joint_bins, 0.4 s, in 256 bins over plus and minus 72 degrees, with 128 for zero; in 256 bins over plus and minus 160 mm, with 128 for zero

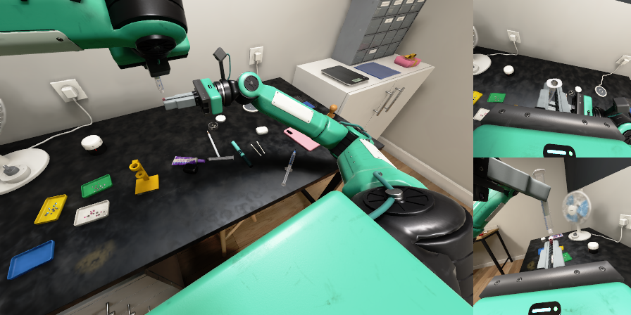R joints 49 51 -39 117 127 -37 135, 541 -98 271, 17 99 0, 99 -17 -2, 5. L joints 122 8 -87 107 65 -95 96, 544 -91 368, 84 -4 -54, -4 -100 0, 13. Torso joints 466. Base. Camera 122 -42 505, 57 -34 -75, -51 -86 0

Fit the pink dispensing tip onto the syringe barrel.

128 128 128 128 128 128 128 10 128 128 128 128 128 128 128 19 128 128 128 128
